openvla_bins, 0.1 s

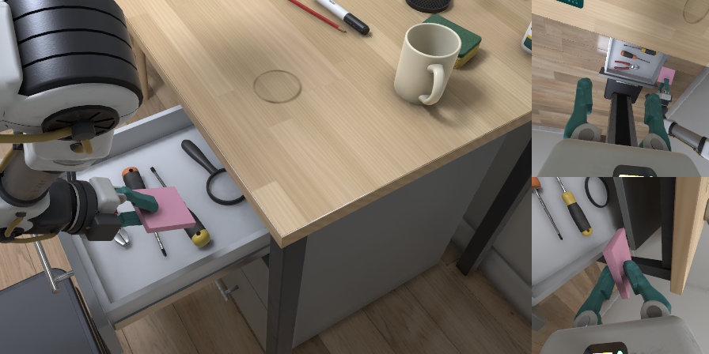R -173 47 771, 66 8 74, 55 -72 -41, 9. L -218 -360 688, -2 62 79, 51 68 -52, 72. Camera 1336, 1 -62 -79

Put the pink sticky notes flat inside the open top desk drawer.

120 135 139 121 118 136 0 128 128 128 128 128 128 255
